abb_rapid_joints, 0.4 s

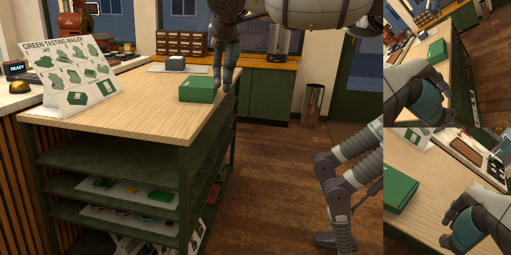R joints 103 56 -66 120 66 -91 58, 669 -208 1068, -16 -1 -99, 99 1 -16, 20, tips 21 38 153, 30 79 155, 6 79 154. L joints 54 94 -28 98 127 -74 -68, 552 561 1057, 0 0 -100, -35 94 0, 25, tips 22 -35 153, 30 -81 155, 6 -80 155. Torso joints 447. Base. Camera 420 1311 1240, 26 -88 -39, -96 -29 1
T_ROB_R: MoveAbsJ [102.6,56.0,-65.7,119.6,65.5,-90.9,57.8], vmax, fine, tool0;
T_ROB_R: g_MoveTo 20.4;
T_ROB_R: Set_thumb [21.5,37.9,152.7];
T_ROB_R: Set_index [30.1,78.6,154.8];
T_ROB_R: Set_middle [6.0,78.8,154.5];
T_ROB_L: MoveAbsJ [54.5,93.9,-27.7,98.3,127.5,-74.3,-67.9], vmax, fine, tool0;
T_ROB_L: g_MoveTo 25.0;
T_ROB_L: Set_thumb [21.6,-35.3,153.3];
T_ROB_L: Set_index [29.6,-80.9,154.9];
T_ROB_L: Set_middle [5.7,-80.4,154.6];
Set_torso [447.1];
Set_base [0.0,0.0,0.0];

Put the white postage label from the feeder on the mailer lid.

T_ROB_R: MoveAbsJ [102.5,56.0,-65.7,119.4,65.6,-90.8,57.7], vmax, fine, tool0;
T_ROB_R: Set_thumb [21.6,37.7,152.8];
T_ROB_R: Set_index [30.1,78.2,154.3];
T_ROB_R: Set_middle [5.2,78.8,154.2];
T_ROB_L: MoveAbsJ [54.5,93.7,-27.6,98.3,127.3,-74.5,-67.8], vmax, fine, tool0;
T_ROB_L: g_MoveTo 24.8;
T_ROB_L: Set_thumb [21.7,-35.0,153.4];
T_ROB_L: Set_index [29.5,-80.9,154.9];
T_ROB_L: Set_middle [5.7,-80.6,154.7];
Set_base [32.3,-57.7,0.0];
